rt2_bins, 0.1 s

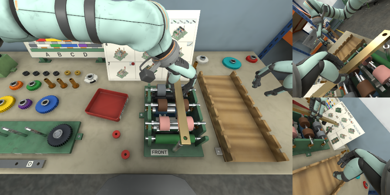R 413 -343 192, 0 0 -100, 91 42 0, 21, tips 13 22 104, 18 56 105, 3 56 105. L 416 -100 180, -1 -1 -100, -2 100 -1, 17, tips 12 -23 105, 18 -52 105, 3 -53 105. Base. Head 0 42. Camera 197 -2 462, 56 0 -83, 0 -100 0

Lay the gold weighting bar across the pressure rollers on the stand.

0 128 128 128 128 128 128 187 128 128 128 128 128 128 128 128 128 128 128 126 129 129 129 248 128 128 128 128 128 128 128 128 128 128 128 128 128 128
